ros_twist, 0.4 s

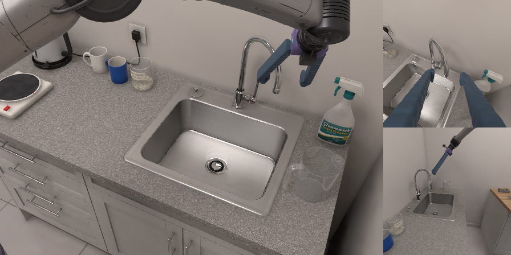R 865 -601 1223, 57 21 -79, 34 -94 -1, 99. Camera -67 -732 1885, 64 31 -70, 44 -90 1

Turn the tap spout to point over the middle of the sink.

twist: {linear: {x: 0.035, y: 0.016, z: -0.051}, angular: {x: 0.00, y: 0.00, z: 0.00}}
gripper: {position: 0.073}
